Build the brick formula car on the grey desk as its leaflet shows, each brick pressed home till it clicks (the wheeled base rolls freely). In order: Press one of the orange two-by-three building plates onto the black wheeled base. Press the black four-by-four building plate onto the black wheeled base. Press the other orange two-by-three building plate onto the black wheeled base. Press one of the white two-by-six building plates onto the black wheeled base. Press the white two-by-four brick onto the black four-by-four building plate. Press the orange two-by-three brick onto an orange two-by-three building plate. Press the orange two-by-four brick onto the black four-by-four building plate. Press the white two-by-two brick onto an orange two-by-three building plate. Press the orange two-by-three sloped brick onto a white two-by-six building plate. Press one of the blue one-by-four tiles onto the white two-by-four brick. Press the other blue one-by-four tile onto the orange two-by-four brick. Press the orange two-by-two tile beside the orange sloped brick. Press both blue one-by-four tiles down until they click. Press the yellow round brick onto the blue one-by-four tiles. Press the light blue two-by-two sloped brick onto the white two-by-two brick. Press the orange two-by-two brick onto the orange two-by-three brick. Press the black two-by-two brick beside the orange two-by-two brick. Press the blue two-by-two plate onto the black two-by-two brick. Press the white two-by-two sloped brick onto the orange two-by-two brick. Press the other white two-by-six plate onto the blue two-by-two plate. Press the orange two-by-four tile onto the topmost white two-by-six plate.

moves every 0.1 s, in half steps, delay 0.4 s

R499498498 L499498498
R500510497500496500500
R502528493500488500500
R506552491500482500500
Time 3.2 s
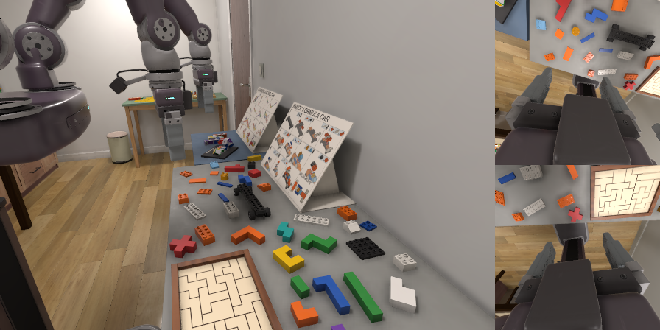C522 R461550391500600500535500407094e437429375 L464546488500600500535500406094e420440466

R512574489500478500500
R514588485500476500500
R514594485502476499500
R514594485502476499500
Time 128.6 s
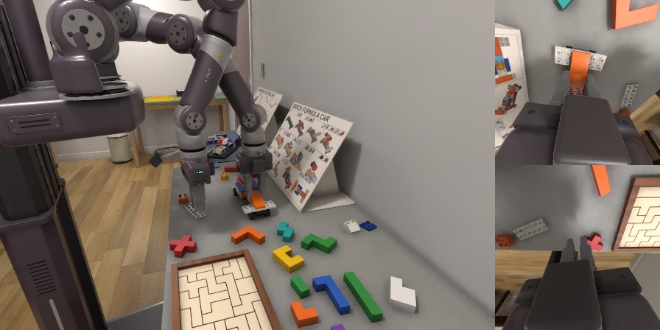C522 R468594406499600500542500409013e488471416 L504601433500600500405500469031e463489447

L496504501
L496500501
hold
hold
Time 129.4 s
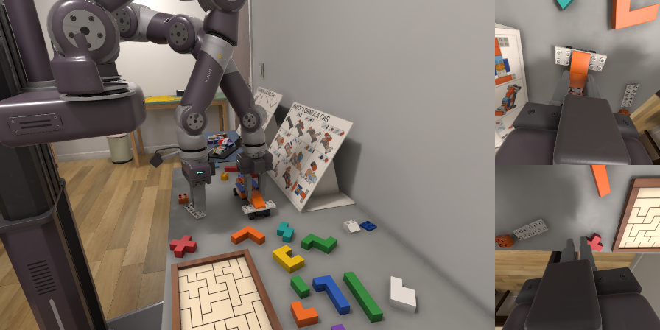C522 R468594406499600500542501409013e488471416 L504601433500600500405500469031e463489447

hold
hold
L498488504500498500503
L496478508
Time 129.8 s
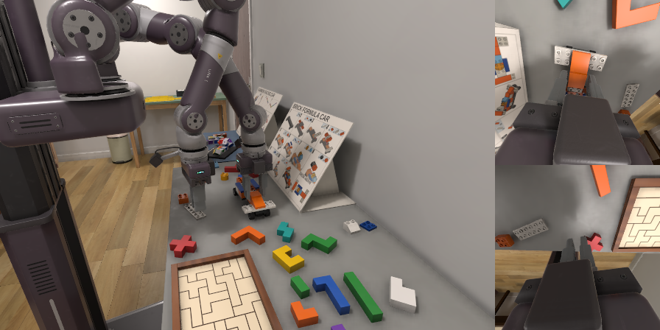C522 R468594406499600500542501409013e488471416 L503601433500600500405500469039e463489447

L493476518
L487482530
L484488542
L482494552
L483498548
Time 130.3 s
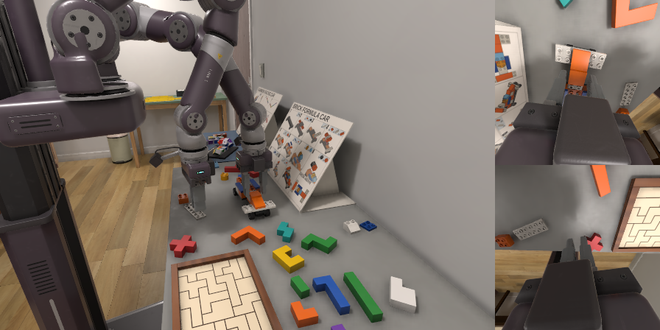C522 R468594406499600500542501409013e488471416 L503599434500600500405500469042e462485448

L485502539
L488508524
L494512512
L495516506
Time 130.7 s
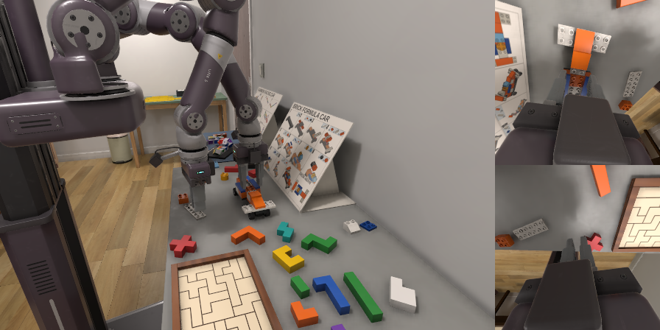C522 R468594406499600500542501409013e488471416 L500597444500600500405500469042e463481454

L494518502
L491526502
L487532502
L485534504
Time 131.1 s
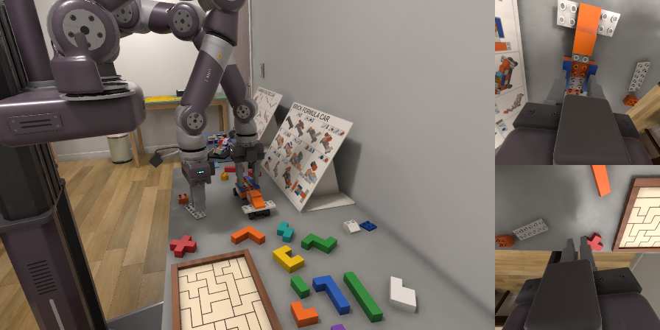C522 R468594406499600500542501409013e488471416 L499599448500600500405500469042e463482456

L485530504
L490518503
L493504500
L494500499
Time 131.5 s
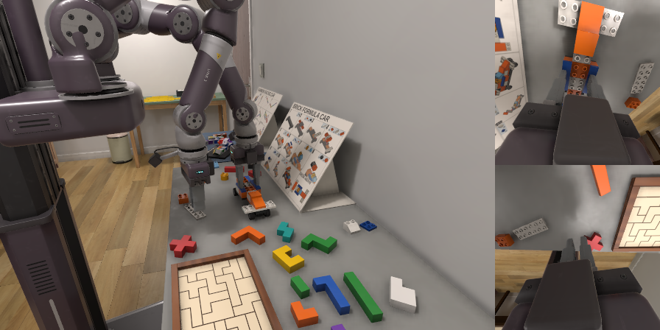C522 R467594406500600500542500409013e489471416 L499600448501600500405501469042e463483456

hold
hold
hold
L490488507
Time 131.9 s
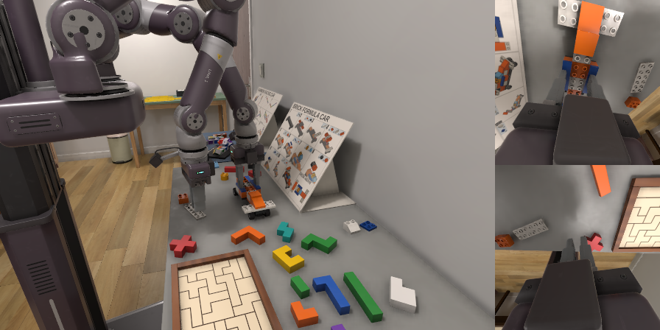C522 R468594406499600500542501409013e488471416 L499599448500600500405500469042e463483456

L483478521
L469476546500498500500
L454484568
L446492581500498500500
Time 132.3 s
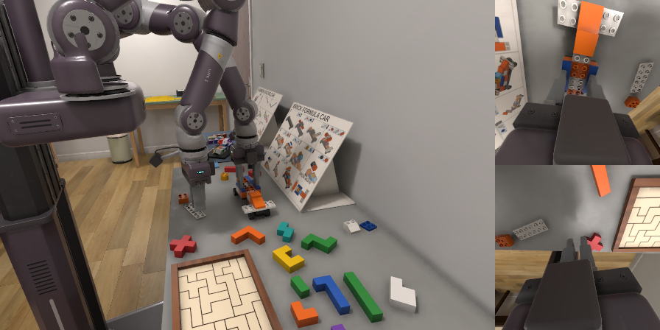C522 R468594406499600500542501409013e488471416 L498599448500600500405500469042e463481457

R498498504499502498500 L444496585500496500500
R500500523499508498500 L443496586
R501504544500512500500 L441498585501498502500
R504506572500518500500 L443498586501498502500
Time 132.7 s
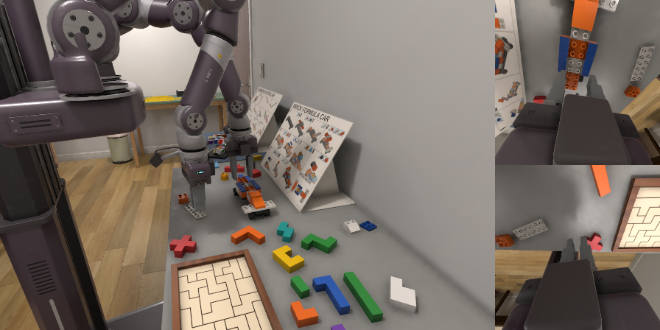C522 R468594406499600500542501409013e488471416 L491595460500600500405500468042e461474465

R509508594500522500500 L443498586
R510508606500522500500 L441498588500496500500
R509508608500522500500 L443498586
R511510610502522499500 L441498585503498500500
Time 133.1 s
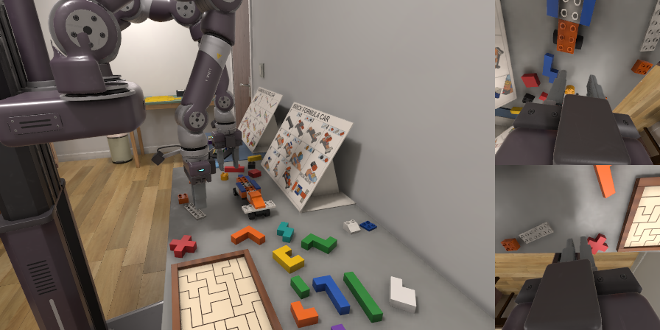C522 R468595413500600500536500407013e483470427 L479595478500600500406500466042e459470479

R509510608502522499500 L443498584503498500500
R511508607502522499500 L443498584501498502500
R512508609501520502500 L444498585500496500500
R512510609500522500500 L444496585
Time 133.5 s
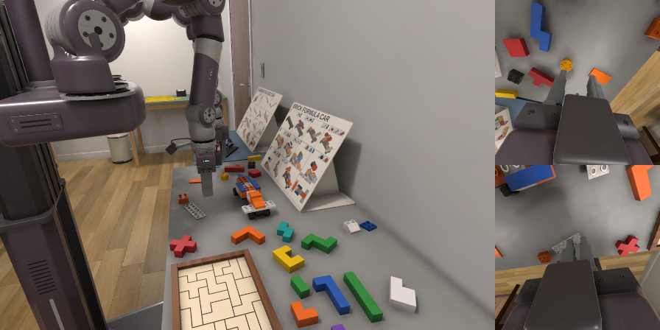C522 R471597436500600499519499402013e472470441 L466595498500600499407500464042e453468496

R512508612502522499500 L445496587500498500500
R511508610502522499500 L449496584500498500500
R511510607502522499500 L452496576
R510514603503522500500 L463496561500498500500
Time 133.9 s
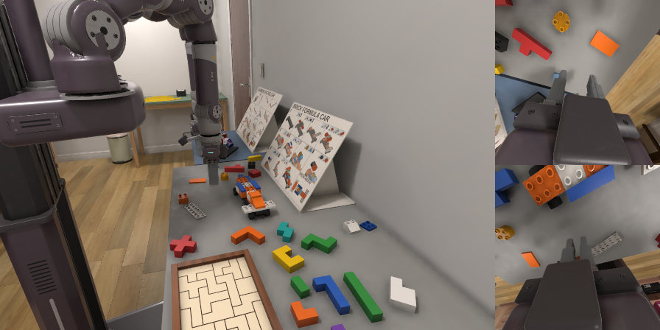C522 R473599460499600499503499400013e465474450 L454594516500600500408500461042e445468513

R510518596503522500500 L474496542
R508524567503516500500 L490496523500498500500
R505528536503508500531
R502518513
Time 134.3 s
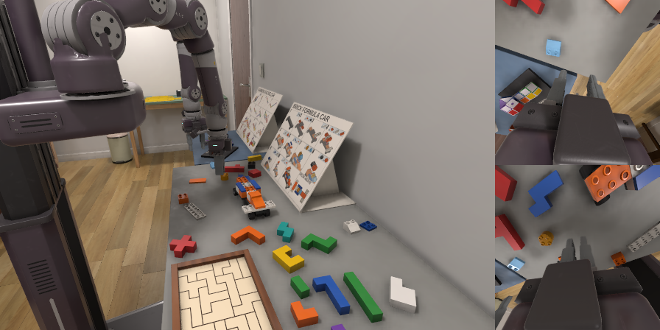C522 R475601485500600499486499401013e461484457 L442594533500600500408500460042e435467526

R501508502
L499498498
hold
hold
